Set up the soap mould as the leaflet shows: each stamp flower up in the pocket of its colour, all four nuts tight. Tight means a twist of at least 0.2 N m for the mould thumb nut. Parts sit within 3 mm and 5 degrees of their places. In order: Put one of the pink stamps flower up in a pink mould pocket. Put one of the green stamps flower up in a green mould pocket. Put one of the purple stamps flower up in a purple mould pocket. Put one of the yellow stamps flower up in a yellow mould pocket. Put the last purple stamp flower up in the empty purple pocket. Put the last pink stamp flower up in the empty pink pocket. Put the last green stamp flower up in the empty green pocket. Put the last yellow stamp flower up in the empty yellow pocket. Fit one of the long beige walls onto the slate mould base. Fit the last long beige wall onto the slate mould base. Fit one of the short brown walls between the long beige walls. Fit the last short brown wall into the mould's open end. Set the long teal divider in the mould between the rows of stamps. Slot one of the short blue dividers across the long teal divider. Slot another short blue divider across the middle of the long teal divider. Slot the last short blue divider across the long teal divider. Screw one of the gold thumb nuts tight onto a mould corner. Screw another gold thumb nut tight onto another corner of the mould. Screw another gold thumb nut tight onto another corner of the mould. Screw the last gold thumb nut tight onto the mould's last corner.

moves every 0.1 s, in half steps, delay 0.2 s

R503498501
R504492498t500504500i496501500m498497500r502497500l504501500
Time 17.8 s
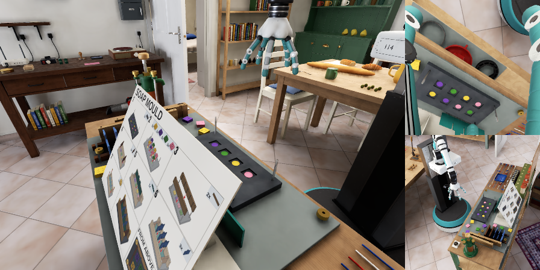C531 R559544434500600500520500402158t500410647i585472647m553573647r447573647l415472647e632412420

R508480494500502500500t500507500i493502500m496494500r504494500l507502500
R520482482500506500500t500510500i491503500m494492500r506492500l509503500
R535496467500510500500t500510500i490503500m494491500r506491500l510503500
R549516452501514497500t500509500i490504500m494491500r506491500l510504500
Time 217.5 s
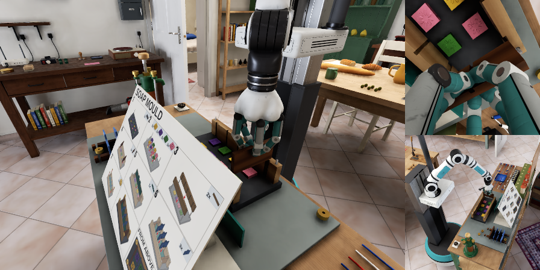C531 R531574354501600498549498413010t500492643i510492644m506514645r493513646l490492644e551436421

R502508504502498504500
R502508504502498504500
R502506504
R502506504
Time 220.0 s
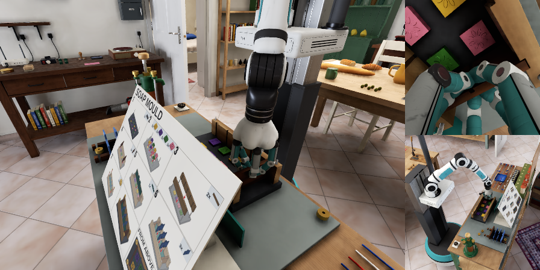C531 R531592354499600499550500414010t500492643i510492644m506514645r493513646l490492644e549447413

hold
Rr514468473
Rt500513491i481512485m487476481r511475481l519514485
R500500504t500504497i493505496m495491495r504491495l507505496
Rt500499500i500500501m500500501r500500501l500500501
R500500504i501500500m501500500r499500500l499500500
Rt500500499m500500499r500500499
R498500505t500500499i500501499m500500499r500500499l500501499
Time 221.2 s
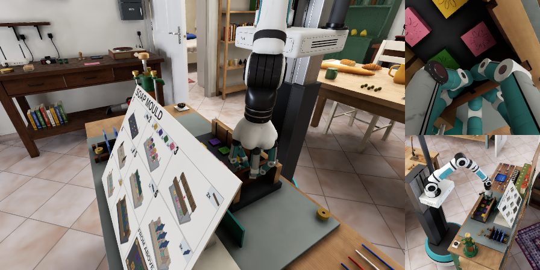C531 R531592355499600499550500414020t500487643i515491645m508518646r491518646l485491645e549447413

R500498504t500488502i511499501m510508500r491508500l489499501
Rt500493501i507500501m504503501r496503501
Rm500500501r500500501
hold
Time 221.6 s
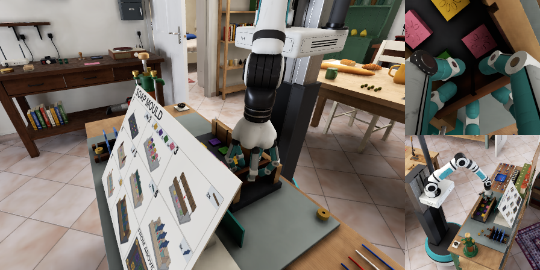C531 R531592355499600499550500413048t500471646i528490646m520527646r481527646l472490646e549447413

Rt500499500l499501500
R501494502t500497500i502499500m500501500r500501500l497500500
R501480502t500494500i506498500m502504500r497504500l494499500
R500466504t500491500i509497500m505507500r495507500l491497500
R494450507500502500500t500492500i508498500
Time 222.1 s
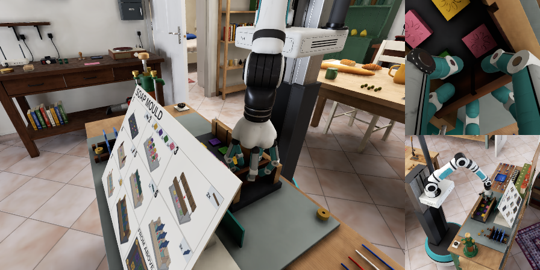C531 R531590355499600499550500413049t500467647i530490646m519526646r481526646l469490646e549445414

R487442510500506500500
R469446523498518501500
R449456538499530503500
R429468552499540503500
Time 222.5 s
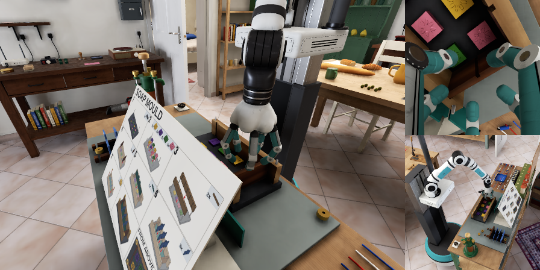C531 R525578359498600498541499409064t500459647i538488646m524532646r477532646l462488646e549438420

R415480560498546501500
R410488562498548501500
R409492565498546501500
R409496565496546502500
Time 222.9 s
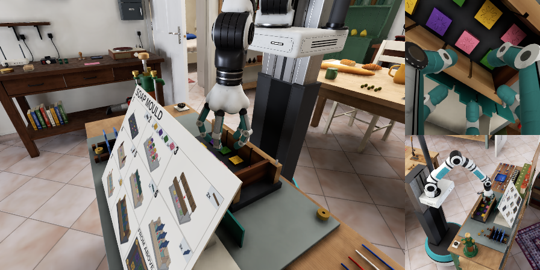C531 R507575371497600498508498400065t500459647i538488646m524532646r477532646l462487646e541432428

R409502565497546503500
R409504565499546503500
R409504565496546502500
R409506565496546502500
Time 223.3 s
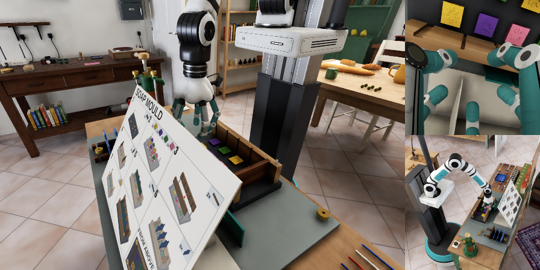C531 R489575383496600497478496403065t500459647i538488646m524532646r477532646l462487646e531432435

R409508565496546502500
R409510565496546502500
R408510563496546502500
R410514564496546502500
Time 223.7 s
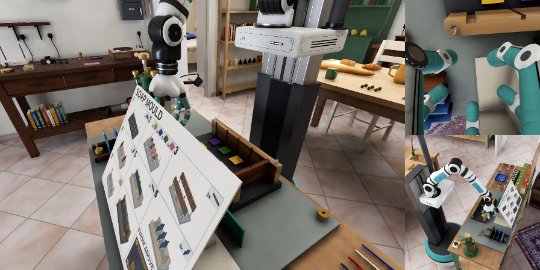C531 R466578399494600496441493419065t500459647i538488646m524532646r477532646l462487646e520435442

R413516561496546502500
R427518552496540502500
R440518542496534502500
R458518530496524502500
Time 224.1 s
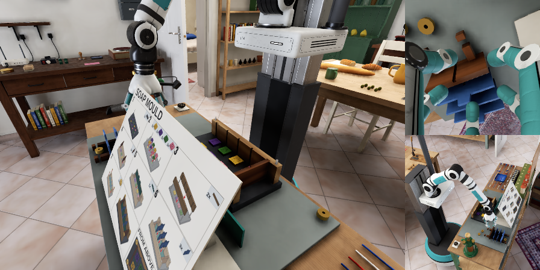C531 R448582411492600495419491442065t500459647i538488646m524532646r477532646l462487646e510440448

R476518520498514501500
R492510510
R500502504
hold
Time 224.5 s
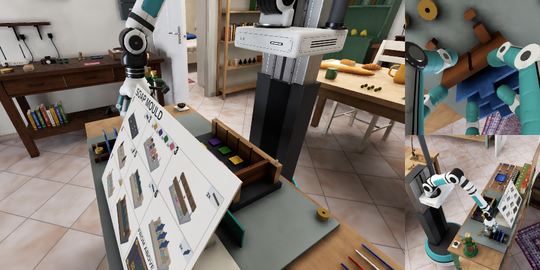C531 R443585414492600495414490450065t500459647i538488646m524532646r477532646l462487646e506444450

hold
R501514502t500502500i499500500m499499500r501499500l501500500
R501530502t500505500i495501500m497496500r503496500l504502500
R501540502t500508500i492502500m495494500r505493500l508503500
R501540502t500510500i490503500m494492500r506491500l510503500
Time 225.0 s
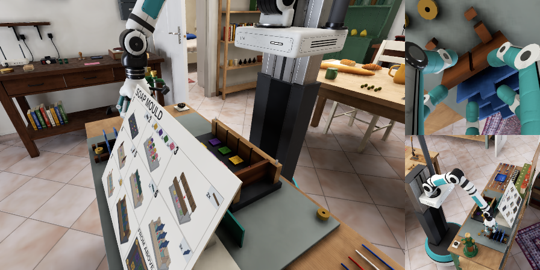C531 R443588414491600495414490450062t500461647i537488646m523532646r477531646l463488646e505447449

R501534502t500511500i489504500m493491500r507491500l511503500
R501520502499502503500t500512500i489504500m493491500r507490500l511503500
R501508502t500512500i489504500m493490500r507490500l511504500
R501500502500500500500t500512500i488504500m493490500r507490500l511504500
